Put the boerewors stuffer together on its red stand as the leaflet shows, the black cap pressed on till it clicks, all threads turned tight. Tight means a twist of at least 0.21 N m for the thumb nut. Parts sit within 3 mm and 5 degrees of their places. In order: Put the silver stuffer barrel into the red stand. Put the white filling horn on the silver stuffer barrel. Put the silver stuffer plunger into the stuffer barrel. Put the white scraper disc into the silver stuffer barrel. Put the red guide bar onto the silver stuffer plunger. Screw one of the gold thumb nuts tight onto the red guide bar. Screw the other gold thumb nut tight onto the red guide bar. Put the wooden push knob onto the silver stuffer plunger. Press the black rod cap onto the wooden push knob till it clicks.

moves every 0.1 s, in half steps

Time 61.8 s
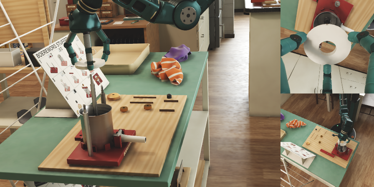C519 R454579552500600500594500465085t500449652i544526652m457525652e527550566

R499524494i475478492m524480492
R500518500i475478492m524480492
R500506500i475477492m524480492
Ri475477492m524480492
Rt500521496i475477492m524480492
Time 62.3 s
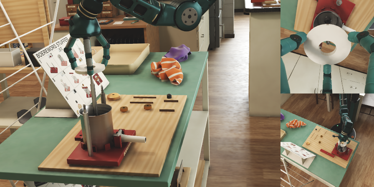C519 R454582551500600500594500465085t500449652i544526652m457525652e528551566

Ri475477492m523480492
R503508501i475477492m523480493
R503520498503498501500i476477492m523480493
R502528499i476477492m523480493
R502532499i476477492m522481493
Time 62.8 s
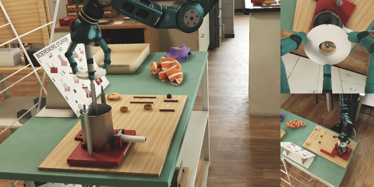C519 R455587551500600501594501465084t500449652i544526652m457525652e529552566

R500540500i476477493m522481494
R500546500i477477493m522481494
R500552500i477477493m522481494
R501556502i477477493m522481494
R501558502i477477493m522481494
